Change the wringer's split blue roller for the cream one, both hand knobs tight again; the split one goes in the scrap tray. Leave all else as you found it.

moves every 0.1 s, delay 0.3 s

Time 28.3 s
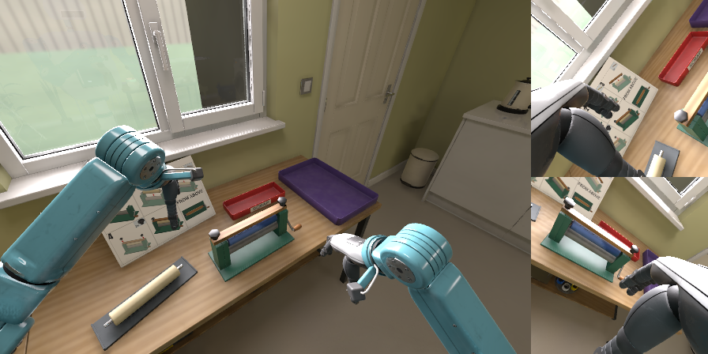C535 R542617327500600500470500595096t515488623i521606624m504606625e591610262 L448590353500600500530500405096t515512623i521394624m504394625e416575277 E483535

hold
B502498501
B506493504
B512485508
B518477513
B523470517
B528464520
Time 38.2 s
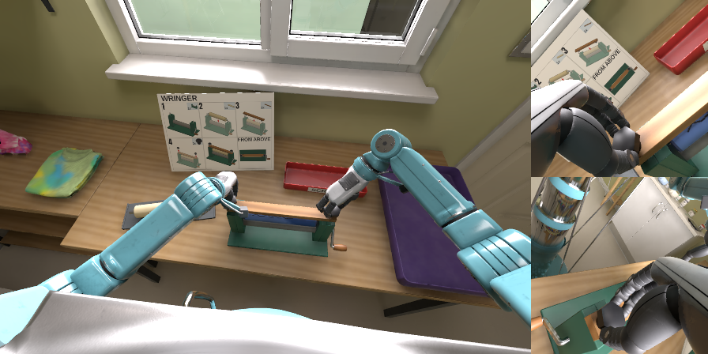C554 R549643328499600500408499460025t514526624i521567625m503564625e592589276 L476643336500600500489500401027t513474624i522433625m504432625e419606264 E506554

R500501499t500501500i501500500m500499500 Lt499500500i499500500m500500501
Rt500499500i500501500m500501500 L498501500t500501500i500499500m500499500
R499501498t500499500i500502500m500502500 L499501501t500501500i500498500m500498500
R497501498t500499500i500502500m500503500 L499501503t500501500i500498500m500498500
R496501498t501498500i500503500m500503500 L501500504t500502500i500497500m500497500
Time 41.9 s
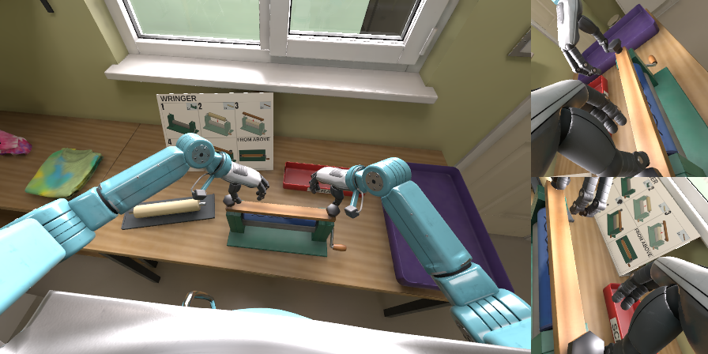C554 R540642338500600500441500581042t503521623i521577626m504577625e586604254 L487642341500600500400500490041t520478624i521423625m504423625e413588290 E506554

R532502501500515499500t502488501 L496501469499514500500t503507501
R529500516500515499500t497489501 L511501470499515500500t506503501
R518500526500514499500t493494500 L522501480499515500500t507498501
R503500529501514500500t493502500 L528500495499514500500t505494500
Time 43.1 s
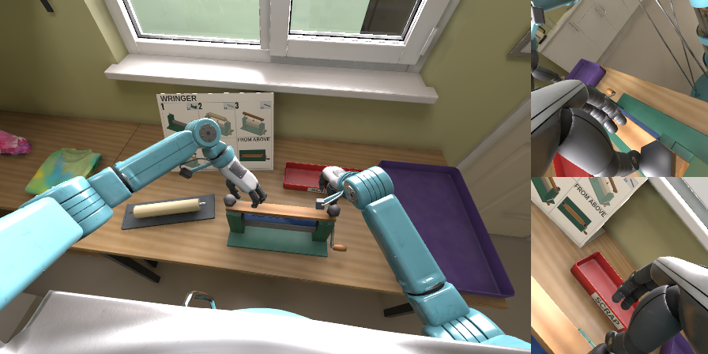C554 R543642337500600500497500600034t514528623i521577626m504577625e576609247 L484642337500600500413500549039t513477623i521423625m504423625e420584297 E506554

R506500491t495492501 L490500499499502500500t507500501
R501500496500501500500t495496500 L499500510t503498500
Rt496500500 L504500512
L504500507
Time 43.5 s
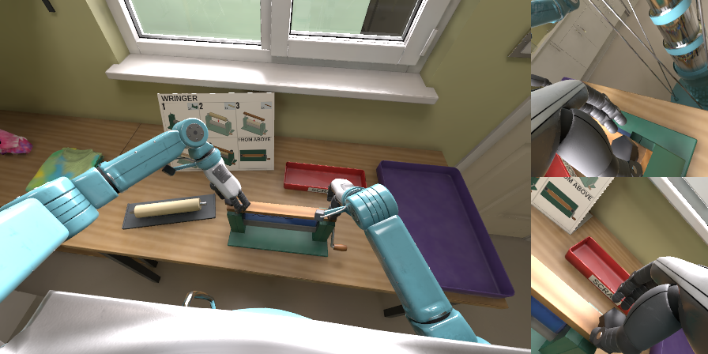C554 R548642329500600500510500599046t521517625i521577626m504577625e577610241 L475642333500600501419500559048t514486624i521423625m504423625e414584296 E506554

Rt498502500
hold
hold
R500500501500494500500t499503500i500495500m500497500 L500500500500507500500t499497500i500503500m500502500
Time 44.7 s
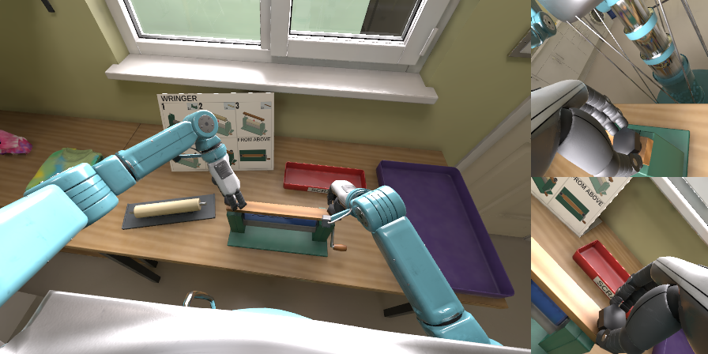C554 R549642329500600500499500600032t515522625i521567626m504570625e581609241 L476642336501600500437501578034t515478624i521430625m504429625e424581301 E506554

Rt500506499i500494499m500499500 Lm500505500
R500498499500496500500t501515497i499488497m500497498 Lt500494499i500504499m500501499
R499497499500490500500t501522495i499483495m500494497 L499500500500499501500t501486497i500509497m501503498
R499497499500474500500t502523494i499481494m500492497 L499498500500496501500t502479495i499514496m501505497
R499497500500458500500t501522494m500492497 L500497500500490500500t502479495i499515496m501507498e488499497
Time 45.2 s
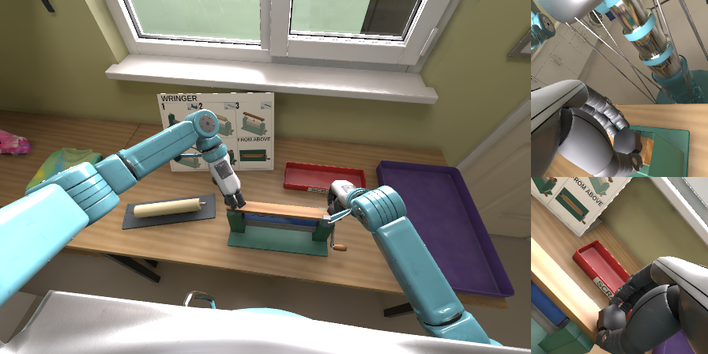C554 R549642329500600500499500600030t515522624i521566626m504567626e581609241 L476642336501600500437501578031t515479624i521432626m504433626e424581301 E506554

R499497499500449500500 L501497500500473500500
R499497499500447501500t502522494 L501497500500456500500m500508498
R500497499500448501500 L500497500501447499500
R500497499500448501500e511479534 L500498501501446499500m500507497
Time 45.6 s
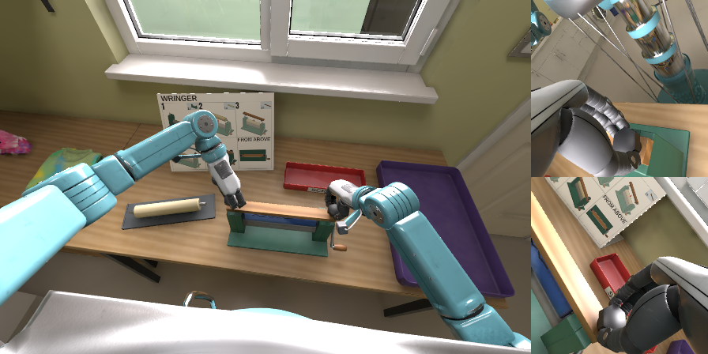C554 R548642329501600500457501590028t515523624i521565626m504566625e596602246 L476642335500600500429500570028t515476624i521434625m504433625e419582299 E506554

R500497499500448501500 L500498501500446499500
R500497499500447501500 L500498501500446499500
R501498499500447500500 L500499500500446500500
R501497499500448500500 L500499500500446500500e500521469
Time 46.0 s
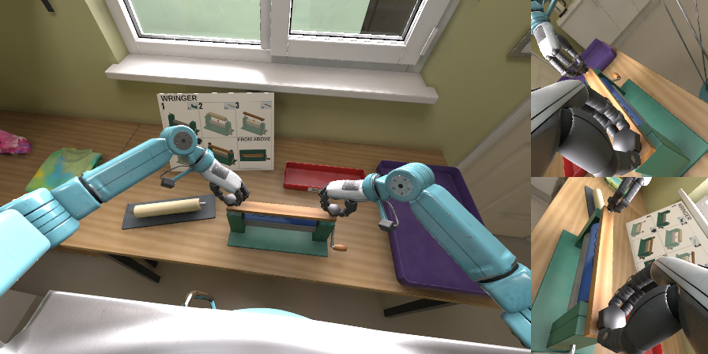C554 R548642328501600500407501537027t515523624i521565626m504566625e602593260 L476642336499600500400499504028t514476624i521434626m504433625e404586286 E506554

R500499499500448500500 L500500501501446500500
R500500500500448500500 L500500501501446500500
R501500500500448499500 L500500501501445500500
R501499500500451499500 L499500501500445500500
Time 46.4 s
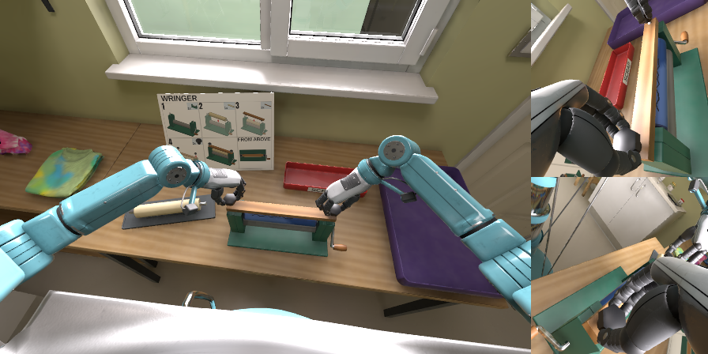C554 R548641328499600500407500463027t515523624i521565626m504566625e594586277 L476641336500600499426499433028t515476624i521434626m504433625e403594274 E506554

R501495500500468499500 L499501500500445501500
R500490500500489499500e498491507 L499501500500445501500
R499485497500506499500e514495498 L500500500500445501500
R498483492500515499500e523500491 L500499500500449501500
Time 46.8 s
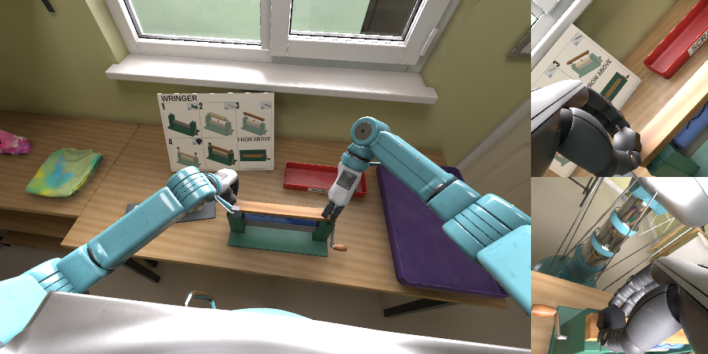C554 R549641328499600500453499412027t515523624i521565626m504566625e583580289 L476641337501600500494500400028t515476624i521434626m504433625e421606265 E506554

R495487484500519500500 L500495499500467502500
R493494478500520500500 L499490498500488502500
R492498474499520500500 L496484495499505501500
R491500473499520501500 L492482490499514500500
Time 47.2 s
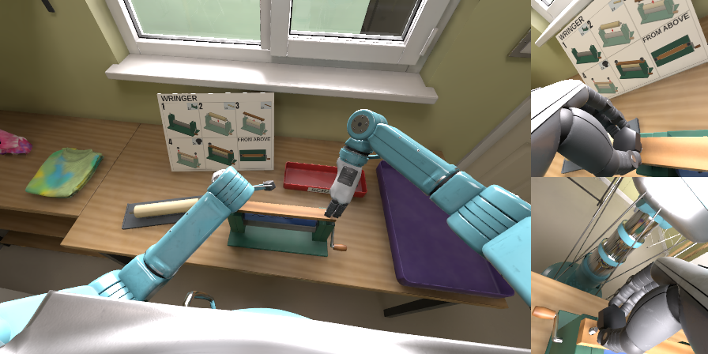C554 R548634325500600501445501416027t515523624i521565626m504566625e591579285 L475641337501600501563500422028t515476624i521434626m504433625e442609265 E506554

R492502474500520501500 L484487481500518501500
R493504475500520500500 L478495473500519501500e455501478
R493508478500520500500e513513470 L476501471500520500500
R494512482500520501500 L476504472499520500500
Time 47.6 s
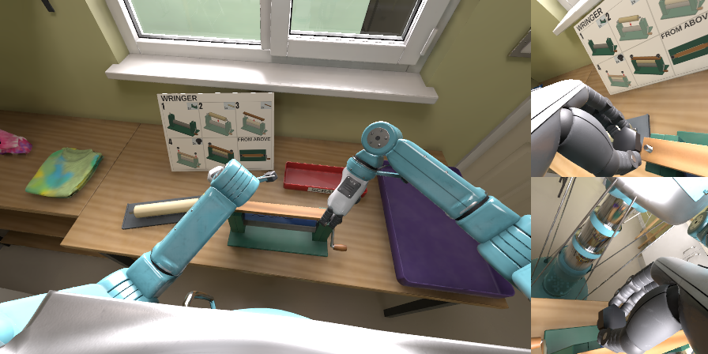C554 R545634315500600500423500436027t515523624i521565626m504566625e600585273 L473634334500600500556500417028t515476624i521434626m504433625e435609263 E506554

R495515487500520501500 L479509475499519500500
R497518490500520500500 L483515480500519500500
R498522493500520500500 L488522486500519500500
R499526496500520500500 L491528490499519500500
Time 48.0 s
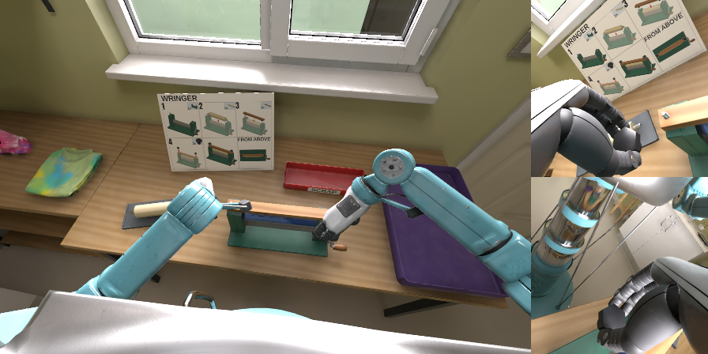C554 R542637306500600501408500461027t515523624i521565626m504566625e605590261 L463635322500600500531500405028t515476624i521434626m504433625e415607251 E506554

R500528498500520501500 L495534494499519500500
R501529499500520500500 L498538498500519499500
R500530500500520500500 L500540499500519499500t503479494m500506498
R499530500500519500500 L499541500500519500500
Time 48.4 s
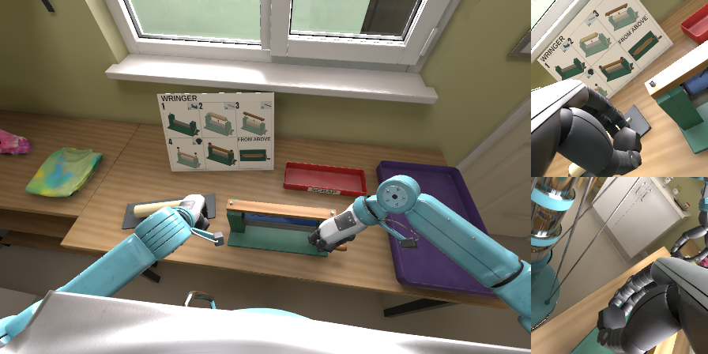C554 R541647304500600500401500489027t515523624i521565626m504566625e606593252 L458644317500600500503500400028t515476624i521434626m504433625e401601245 E506554

R500530500501519500500 L500541501500520500500e491493511
R500529500501520500500 L500541501500520499500e494494515
R500529500500520500500 L500540500500519499500e498496516
R500529500500520500500 L500539500500518500500e502498517
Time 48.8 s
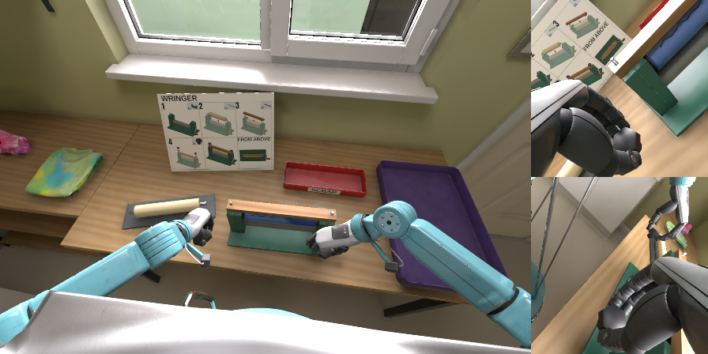C554 R541660304500600499402500517027t515523624i521565626m504566625e604597244 L458661316499600500475500403028t515476624i521434626m504433625e397598247 E506554

R500530500501520500500 L500532501501512500500e505502513
R500529499501519500500 L500524501501506499500e507504506
R500526499501513500500 L500513499e505503502
R500521499500507499500 L500504500500500500500e502501501
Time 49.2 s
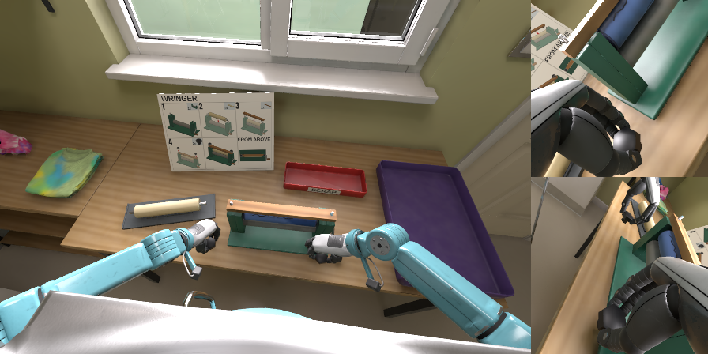C554 R541672304500600499411500545027t515523624i521565626m504566625e599602237 L458678316499600500450500413028t515476624i521434626m504433625e397597254 E506554

R500513500 Le500501500
hold
hold
hold
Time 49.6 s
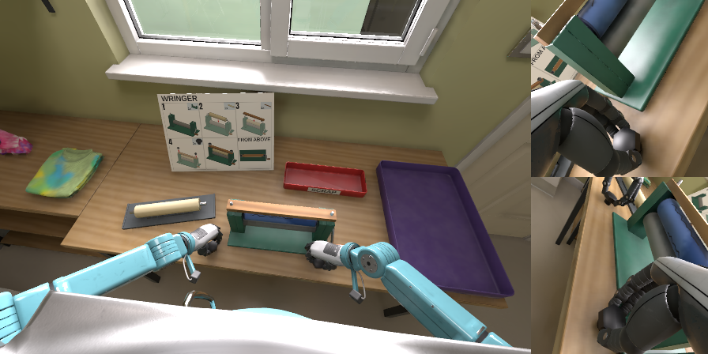C554 R541682304500600500419500559027t515523624i521565626m504566625e594605235 L458683317500600501448501415028t515476624i521434626m504433625e398598254 E506554

Rt502511498i499491498m500496499 L500500500t501490498i500508498m500503500
R500500500t500499500i500499500m500499500 Lt500501500i500501500m500501500
Ri500501500m500501500 Li500499500m500499500
Rt500499500i500502500m500502500 Lt500501500i500498500m500498500
Rt500499500i500502500m500503500 L500500499t500501500i500497500m500497500
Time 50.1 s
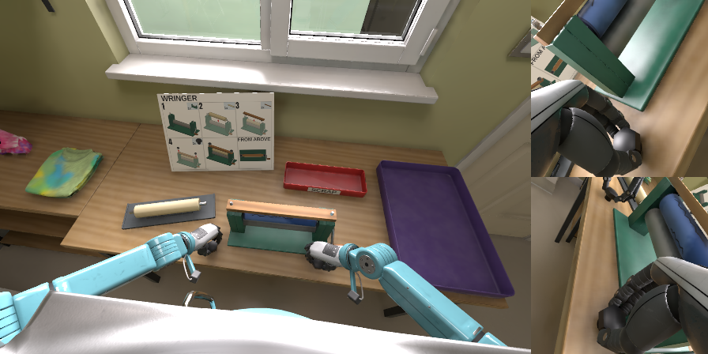C554 R541682304500600500419500559029t515522625i521565627m504566625e594605235 L458682317500600501448501415029t515477624i521434626m504433626e398598254 E506554

R500499500t500498500i500503500m500503500 L500499500t500502500i500497500m500497500
R500496501t500492500i500511499m500508500 L500496500t500508500i500490500m500492500
R500492501t500488500i500515499m500513500 L500493500t500512500i500486500m500487500
R500483500501505500500t500489500i500515499m500514500 L500489500500498500500t500516500i500482500m500483500
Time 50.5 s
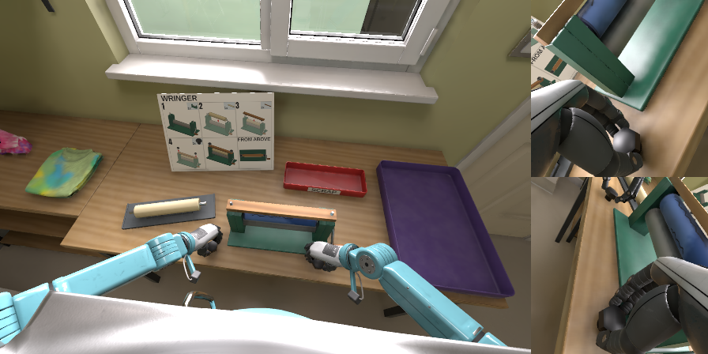C554 R541682303501600500419501559034t515520625i521568627m504569625e594605235 L458682316500600500448500414034t515479624i521431626m504430625e398598254 E506554

R500472500500510500500t500494500 L500484500500496500500m500486500
R500461499500513501500t501499500 L500478500500495500500
R500454500500516500500i500501500 L500474500500494500500
R500451500500518500500e490503478 L500470500500493500500
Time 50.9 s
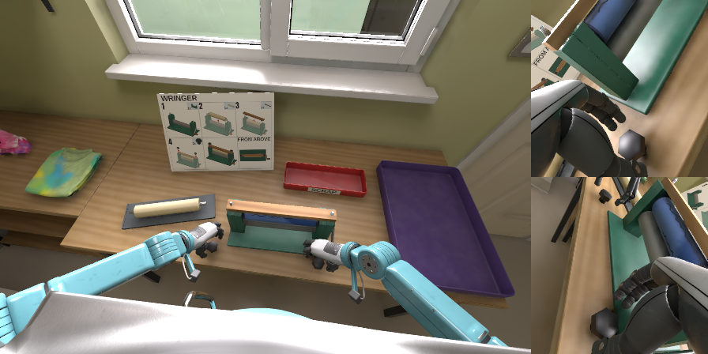C554 R541675304500600500424500565060t514509625i521584626m504583626e595605231 L458678316500600500451500413066t515494625i521413626m504414626e396597253 E506554

R499451501500518500500e485505482 L499469499499493500500
R496455503500518500500 L499468501500493500500
R493460507500518499500 L499468502500492500500
R488468512500518500500 L497469502500492500500
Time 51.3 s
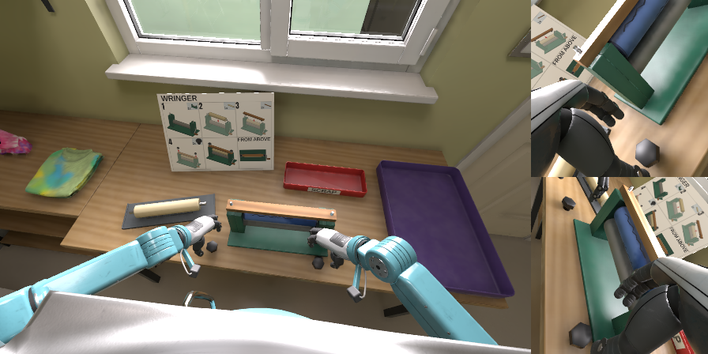C554 R541655304500600500441500581060t515509625i521585625m504584625e592606223 L458666316500600500459500409071t515497624i521411626m504410626e393595251 E506554

R484475517500518500500 L494469504500492500500
R478484522500518500500e461511522 L492470506500492500500
R473490527500518499500e467507531 L489471507500491500500
R468497531500517499500e475503541 L487472509500491501500
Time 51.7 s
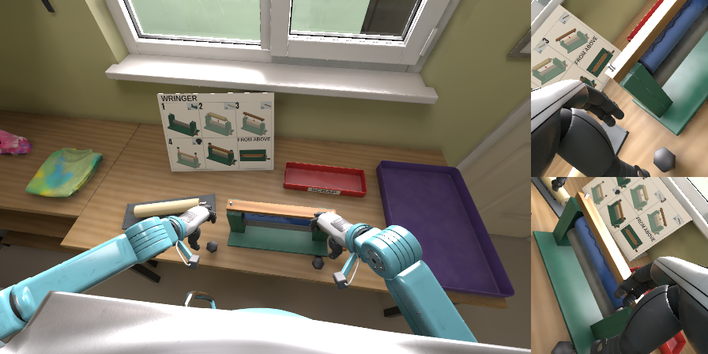C554 R537641308500600500465500594060t515509625i521585625m504584625e579610224 L457652317500600501470501405071t515497624i521411626m504410626e391593250 E506554

R466501534500517500500e480498546 L486474510499492501500
R466504535500517500500e482494548 L485479511500493500500
R468504533500516500500e482491547 L486483510500494500500
R473504526501513500500e485491538 L489488507500496500500
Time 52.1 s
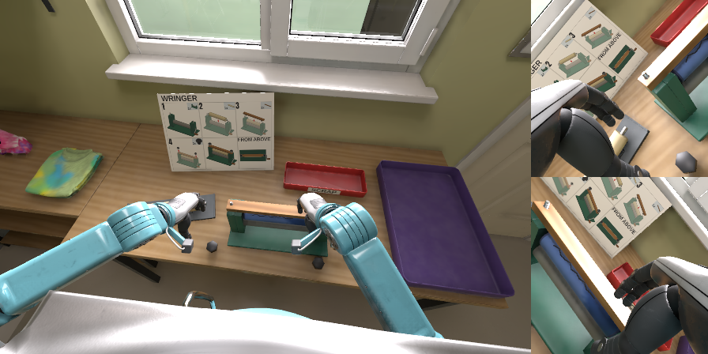C554 R524639321500600500490500599060t515509625i521585625m504584625e568612240 L451640321500600500482500402071t515497624i521411626m504410626e389590252 E506554

R481503519501510501500e489492527 L491491505500497500500
R490501510e494494514 L495495503
Re498498505
R500500500500500500500
